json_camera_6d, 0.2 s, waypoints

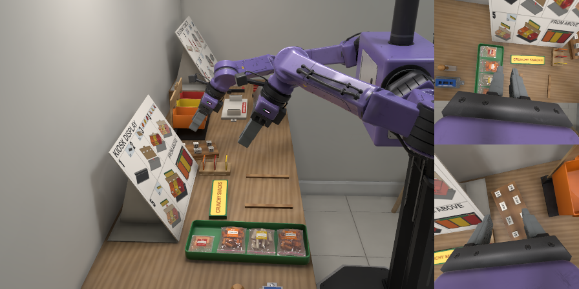R -76 -76 1527, -51 76 42, 9 -44 90, 64. L 70 -14 1069, -46 75 47, 19 -43 88, 18. Base. Camera 725, -3 -90 -43
{"right": {"position": [-0.076, -0.076, 1.527], "rotation": [-0.859, -0.489, -0.154, 0.087, -0.435, 0.896], "gripper": 0.064}, "left": {"position": [0.070, -0.014, 1.069], "rotation": [-0.867, -0.495, -0.060, 0.186, -0.432, 0.882], "gripper": 0.018}, "base": [0.000, 0.000, 0.000]}

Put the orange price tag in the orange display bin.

{"right": {"position": [-0.056, -0.039, 1.464], "rotation": [-0.887, -0.439, -0.145, 0.067, -0.432, 0.900], "gripper": 0.064}, "left": {"position": [0.070, -0.015, 1.069], "rotation": [-0.867, -0.494, -0.064, 0.184, -0.436, 0.881], "gripper": 0.018}, "base": [0.000, 0.000, 0.000]}
